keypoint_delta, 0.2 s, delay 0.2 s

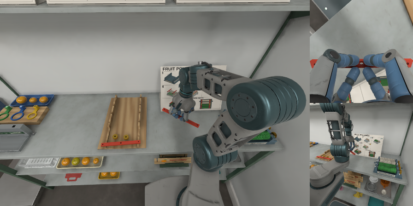R 137 571 442, -1 100 1, -20 -1 98, 17, tips 0 -19 155, 19 0 155, 0 17 155, -18 0 155. Base. Camera 720, 0 73 68, 100 0 0

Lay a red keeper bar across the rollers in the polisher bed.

R629499504493501514509501486t500520488i469500479m500469479r531500479 B500500500
